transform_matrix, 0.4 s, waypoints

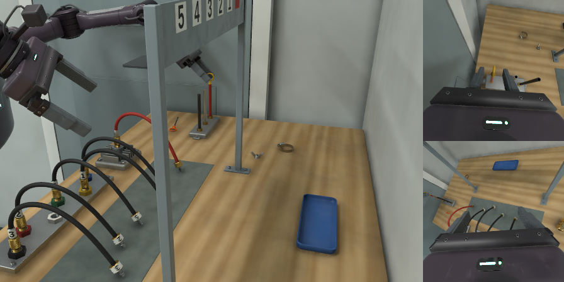R 360 -346 283, 72 17 -68, -9 -94 -33, 110. L 709 243 161, 62 -33 -71, -47 -88 0, 42. Base. Camera 419 -1006 493, 21 89 -40, 97 -24 0
right matrix: 0.692 -0.087 0.717 0.360 -0.294 -0.941 0.170 -0.346 0.659 -0.328 -0.676 0.283; gripper: 0.110
left matrix: 0.625 -0.470 0.623 0.709 -0.331 -0.883 -0.334 0.243 0.707 0.002 -0.707 0.161; gripper: 0.042
base: 0.000 0.000 0.000

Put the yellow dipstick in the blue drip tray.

right matrix: 0.691 -0.086 0.717 0.360 -0.294 -0.941 0.170 -0.347 0.660 -0.328 -0.676 0.283
left matrix: 0.623 -0.469 0.626 0.708 -0.329 -0.883 -0.334 0.242 0.710 0.002 -0.704 0.162; gripper: 0.000
base: 0.000 0.001 0.000
